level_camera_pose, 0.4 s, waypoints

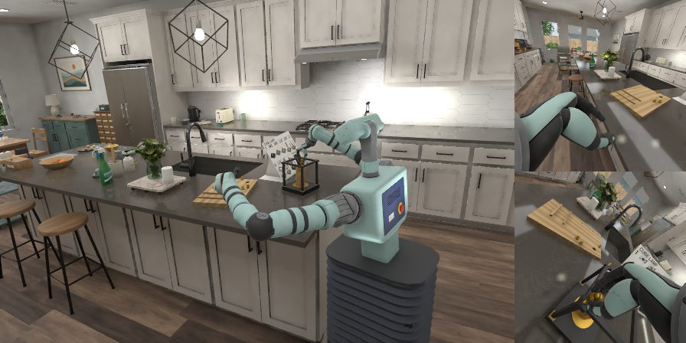R 230 563 1880, 0 100 0, -73 0 68, 14, tips 13 26 104, 20 51 106, 6 52 105. L -166 536 1376, 36 64 68, 88 0 -47, 13, tips 13 -21 104, 13 -58 106, 6 -37 62. Base. Camera 786, -2 31 95, 100 6 0
R558641720500600500427500568014t500500500i500500500m500500500 L459634594536564568588500453013t500500500i500500500m500500500 B500500500

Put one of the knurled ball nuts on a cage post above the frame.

R558643720500600500427500568000t501508498i499496499m499496499 Lt500501500i500501500
